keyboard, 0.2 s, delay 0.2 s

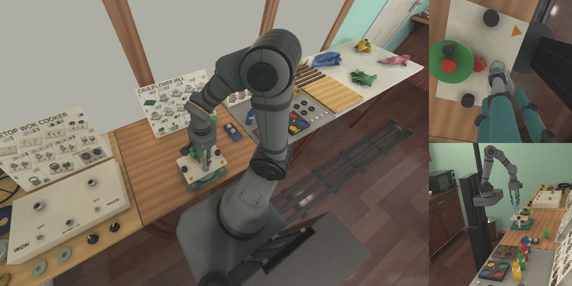R -42 636 361, 0 100 0, 100 0 2, 44. Base. Head -31 55. Camera 837, 0 82 57, 100 0 0

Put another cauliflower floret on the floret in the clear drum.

> d14 r5 w29 z3
